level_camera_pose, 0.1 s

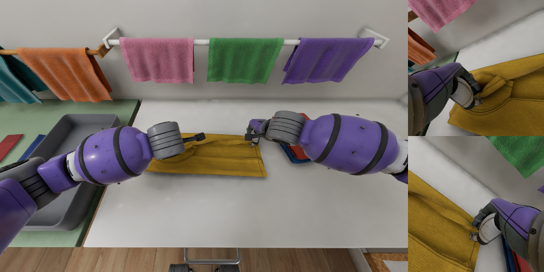R 182 462 339, 1 100 0, 0 0 100, 17, tips 15 32 124, 21 65 126, 4 65 125, -13 67 123. L -114 453 292, 0 100 0, 44 0 -90, 17, tips 15 -31 124, 21 -64 126, 4 -62 124, -13 -65 122. Base. Head 0 52. Camera 1288, 0 78 62, 100 0 0
R545616335501600500500500600017t500500500i500500500m500500500r500500500 L471613323500600500544500410017t500500500i500500500m500500500r500500500 B500500500 E500500

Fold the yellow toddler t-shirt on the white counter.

R545615334501600500500500600036t500489500i500506499m500506500r501504498 L472613322500600500544500410036t500509501i500492500m500491501r501494500
